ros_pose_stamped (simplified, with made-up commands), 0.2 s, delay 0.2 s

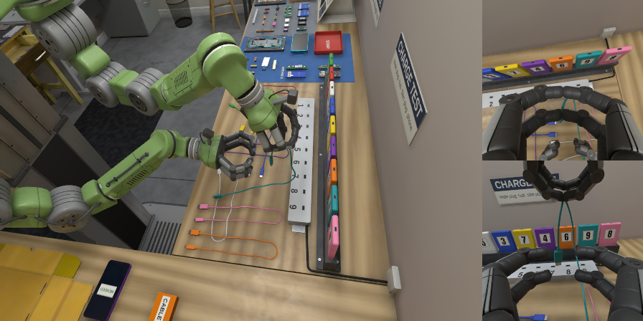R 588 29 169, 99 0 -15, -1 -100 -5, 32, tips 18 -25 130, 18 24 130, -18 24 130, -18 -24 131. L 681 18 253, 50 0 -87, -15 -98 -9, 0, tips 18 6 130, 18 -5 130, -18 -7 131, -18 7 131. Base. Camera 712 -423 756, -21 58 -78, 98 17 -14
right_pose: {position: {x: 0.5881, y: 0.0289, z: 0.1693}, orientation: {x: -0.757, y: 0.018, z: -0.653, w: 0.015}}
right_gripper: {position: 0.0325}
right_thumb: {thumb_x: 0.0184, thumb_y: -0.0245, thumb_z: 0.1302}
right_index: {index_x: 0.0184, index_y: 0.0240, index_z: 0.1302}
right_middle: {middle_x: -0.0184, middle_y: 0.0240, middle_z: 0.1302}
right_ring: {ring_x: -0.0184, ring_y: -0.0239, ring_z: 0.1308}
left_pose: {position: {x: 0.6811, y: 0.0176, z: 0.2532}, orientation: {x: -0.963, y: 0.087, z: -0.255, w: 0.023}}
left_gripper: {position: 0.0000}
left_thumb: {thumb_x: 0.0184, thumb_y: 0.0058, thumb_z: 0.1304}
left_index: {index_x: 0.0184, index_y: -0.0052, index_z: 0.1302}
left_middle: {middle_x: -0.0184, middle_y: -0.0068, middle_z: 0.1308}
left_ring: {ring_x: -0.0184, ring_y: 0.0067, ring_z: 0.1308}
base: {forward: 0.0000, left: 0.0000, turn_left: 0.000}

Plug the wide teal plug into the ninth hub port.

right_pose: {position: {x: 0.5890, y: 0.0287, z: 0.1695}, orientation: {x: -0.758, y: 0.018, z: -0.652, w: 0.015}}
right_gripper: {position: 0.0328}
right_index: {index_x: 0.0184, index_y: 0.0242, index_z: 0.1303}
right_middle: {middle_x: -0.0184, middle_y: 0.0242, middle_z: 0.1303}
right_ring: {ring_x: -0.0184, ring_y: -0.0243, ring_z: 0.1301}
left_pose: {position: {x: 0.6771, y: 0.0015, z: 0.2503}, orientation: {x: -0.949, y: 0.190, z: -0.248, w: 0.050}}
left_thumb: {thumb_x: 0.0184, thumb_y: 0.0004, thumb_z: 0.1271}
left_index: {index_x: 0.0184, index_y: 0.0035, index_z: 0.1250}
left_middle: {middle_x: -0.0184, middle_y: 0.0029, middle_z: 0.1251}
left_ring: {ring_x: -0.0184, ring_y: -0.0030, ring_z: 0.1251}
base: {forward: 0.0001, left: 0.0000, turn_left: 0.000}
